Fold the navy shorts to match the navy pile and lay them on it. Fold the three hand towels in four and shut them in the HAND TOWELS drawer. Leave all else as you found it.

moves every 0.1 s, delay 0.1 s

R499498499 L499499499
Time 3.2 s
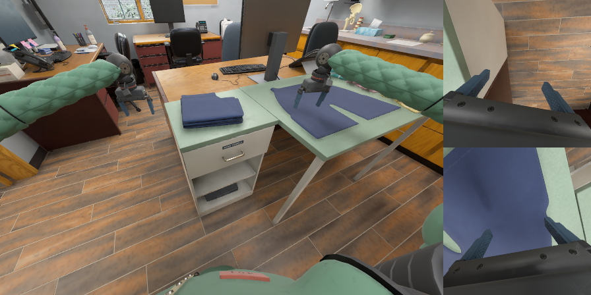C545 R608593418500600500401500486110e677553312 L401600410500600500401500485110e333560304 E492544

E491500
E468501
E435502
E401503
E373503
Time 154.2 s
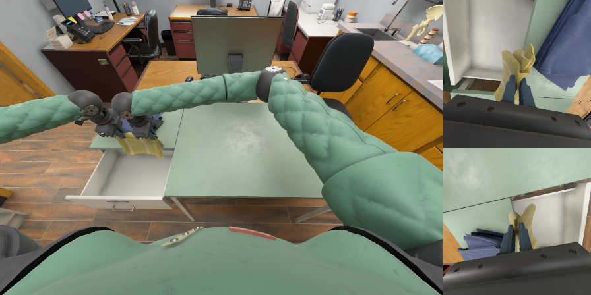C555 R422636361500598518499518402009e548571366 L387635362500599517501483599010e311556255 E500554

B500536500
B500534500
B500530499
B500524499
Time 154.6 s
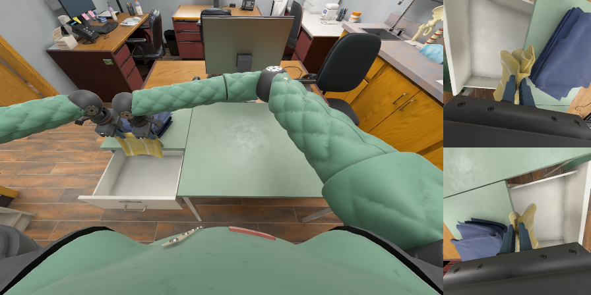C555 R423636361500598518499518402009e548571367 L387635362499599517502483599010e311556256 E500554

B500520500
B501516500
B501510499
B500504500
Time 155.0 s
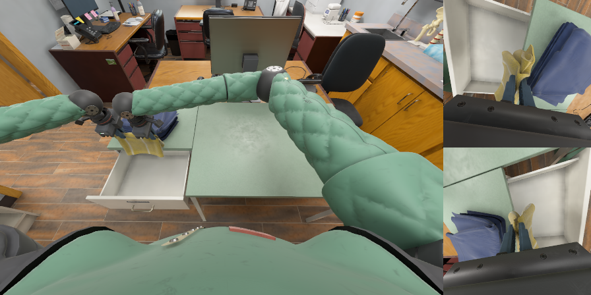C555 R423636361500598518499518402009e549571367 L388635362500599517501483599010e311556256 E500554

hold
hold
hold
hold
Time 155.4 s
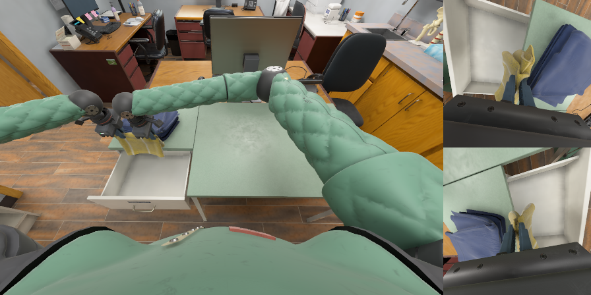C555 R423636361500598518499518402009e548571367 L387635362499599517502483599010e311556256 E500554

L500499499
hold
hold
hold
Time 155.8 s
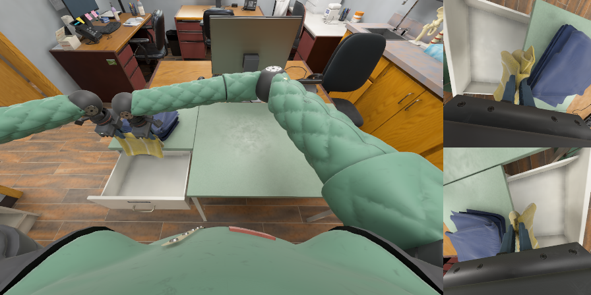C555 R422636361501598518499518402009e547571366 L387635362500599517501483599010e311556256 E500554

hold
hold
R501498499
hold
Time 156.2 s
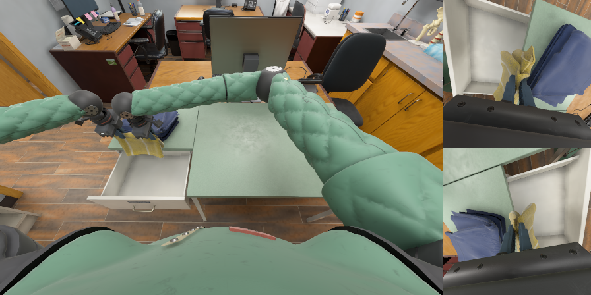C555 R422636361500598518499518402009e547571366 L387635362499599517501483599010e311556256 E500554

hold
hold
hold
hold
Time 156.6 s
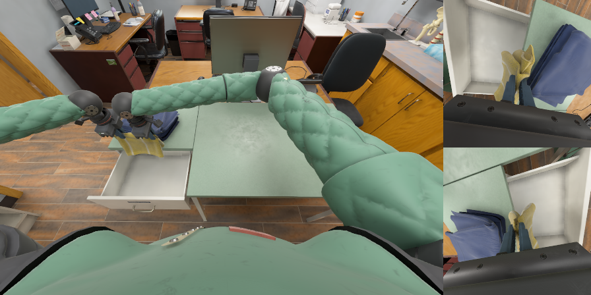C555 R422636361500598518499518402009e547571366 L387635362499599517501483599010e311556256 E500554

hold
hold
hold
hold
